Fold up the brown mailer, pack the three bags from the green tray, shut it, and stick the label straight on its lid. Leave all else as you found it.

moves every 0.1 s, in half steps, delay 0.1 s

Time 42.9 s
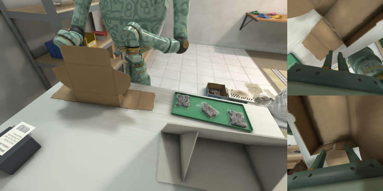C541 R417602394500600501486501401060e397561463 L490597399497599487447510584018e556564436

L581536451511434504500
L576542448515432505500
L572546445515432507500
L571546443513432507500
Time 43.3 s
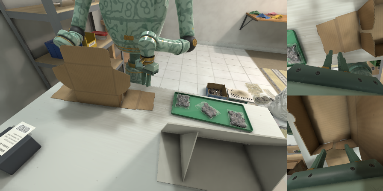C541 R417602394500600501486501401060e397561463 L507605389497600495413500549018e563563437

L566542448513438505500
L539524467507462504500
L513508488502486500500
L500500500
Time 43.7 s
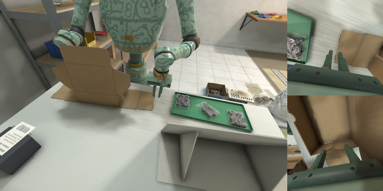C541 R417602394500600501486501401060e397561463 L518612380494600501401494515018e565562436

hold
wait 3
L498498502
hold
hold
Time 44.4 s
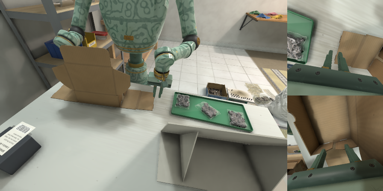C541 R417602394500600501486501401060e397561463 L518612380495600501401495515018e565562436

L498500500
hold
L500506500500500500482
L504520499
L506530499
L506532499
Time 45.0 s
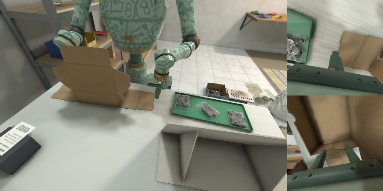C541 R417602394500600501486501401060e397561463 L519616380495600501401495515000e565562437

L504532499
L502534500
L500526500
hold
